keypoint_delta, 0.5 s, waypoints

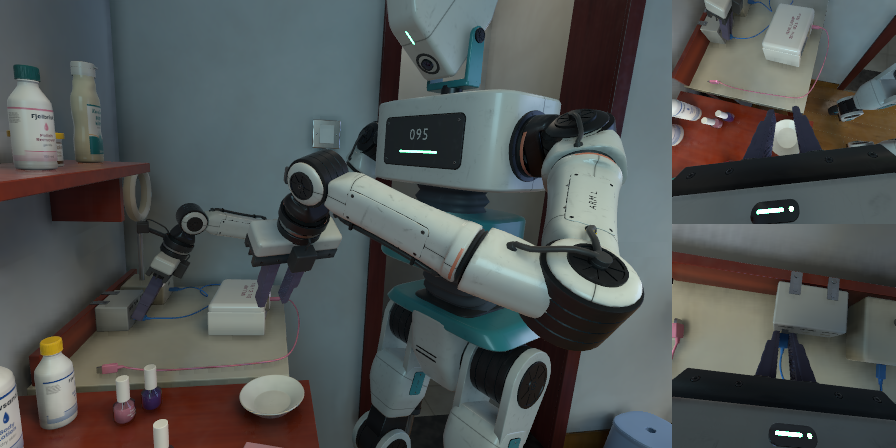R -446 398 840, -47 88 -7, -16 0 99, 16. L -96 246 603, -29 82 50, 86 0 51, 30. Base. Camera 436, 1 19 98, 100 -5 0

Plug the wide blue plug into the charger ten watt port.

R481490497527512513530512498 L500500500
